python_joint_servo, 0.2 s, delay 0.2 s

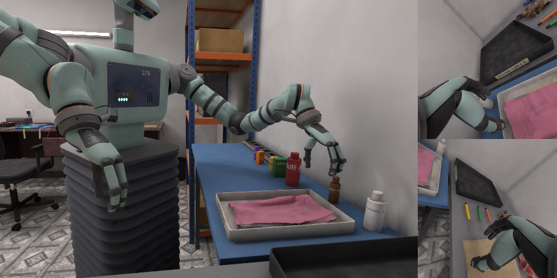R joints 110 85 -126 141 51 -64 120, 404 -258 147, 0 0 -100, 100 -3 0, 48, tips 12 9 104, 18 70 105, 4 70 105. L joints 50 28 -15 84 63 -95 36, 623 183 135, 0 1 -100, -94 33 0, 52, tips 13 -7 105, 18 -72 106, 3 -72 106. Torso joints 244. Base. Camera 735 -409 308, -62 76 -19, 78 63 1
right.servo_j([1.915, 1.488, -2.191, 2.464, 0.884, -1.114, 2.099])
right.gripper.move(0.048)
right.move_thumb(0.012, 0.009, 0.104)
right.move_index(0.018, 0.070, 0.105)
right.move_middle(0.004, 0.070, 0.105)
left.servo_j([0.873, 0.489, -0.270, 1.468, 1.107, -1.662, 0.631])
left.gripper.move(0.052)
left.move_thumb(0.013, -0.007, 0.105)
left.move_index(0.018, -0.072, 0.106)
left.move_middle(0.003, -0.072, 0.106)
torso.move(0.244)
base.move(0.000, 0.000, 0.000)

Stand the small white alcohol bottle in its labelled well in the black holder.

right.servo_j([1.919, 1.639, -2.192, 2.458, 0.898, -1.018, 1.885])
right.gripper.move(0.049)
left.servo_j([0.897, 0.482, -0.272, 1.463, 1.094, -1.686, 0.678])
left.gripper.move(0.056)
left.move_thumb(0.012, -0.006, 0.105)
left.move_index(0.018, -0.073, 0.106)
left.move_middle(0.003, -0.073, 0.106)
torso.move(0.240)
base.move(0.000, 0.000, -0.001)
